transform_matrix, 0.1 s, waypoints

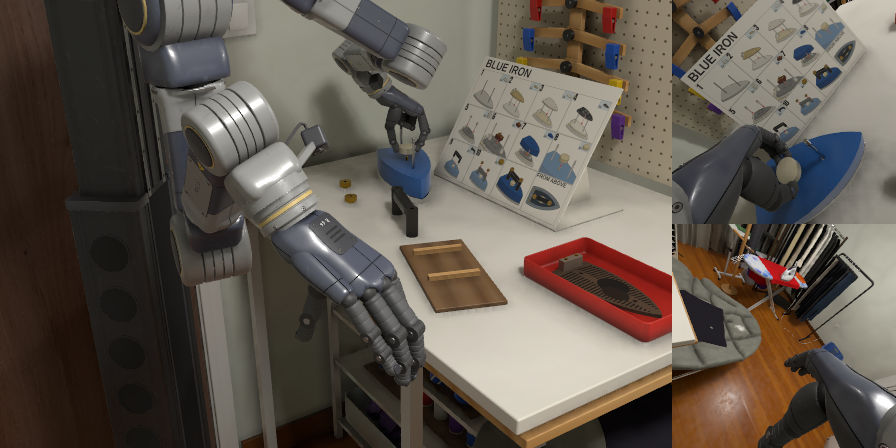R 302 -420 1040, 0 0 -100, 94 -34 0, 96, tips 15 -12 123, 21 106 124, 4 106 125, -13 107 122, -28 104 102. L 277 582 910, 0 0 -100, -95 -32 1, 29, tips 15 -24 124, 24 -68 125, 6 -68 125, -10 -43 56, -22 -41 51. Base. Camera 394 -1030 1441, -16 90 -41, 99 16 -4
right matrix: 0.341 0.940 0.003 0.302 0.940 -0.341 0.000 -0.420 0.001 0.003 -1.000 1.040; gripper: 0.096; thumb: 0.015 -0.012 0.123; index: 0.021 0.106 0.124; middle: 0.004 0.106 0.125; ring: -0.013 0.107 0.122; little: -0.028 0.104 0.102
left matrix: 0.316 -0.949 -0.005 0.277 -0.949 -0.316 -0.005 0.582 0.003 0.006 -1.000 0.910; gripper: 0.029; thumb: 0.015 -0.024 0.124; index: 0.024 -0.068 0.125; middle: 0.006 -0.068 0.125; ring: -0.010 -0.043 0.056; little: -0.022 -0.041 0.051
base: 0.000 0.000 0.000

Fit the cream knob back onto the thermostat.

right matrix: 0.335 0.942 0.001 0.302 0.942 -0.335 -0.005 -0.420 -0.004 0.002 -1.000 1.040
left matrix: 0.307 -0.952 0.004 0.277 -0.952 -0.307 0.001 0.582 0.000 -0.004 -1.000 0.898; gripper: 0.014; thumb: 0.017 -0.043 0.119; index: 0.022 -0.058 0.123; middle: 0.006 -0.060 0.123; ring: -0.011 -0.043 0.056
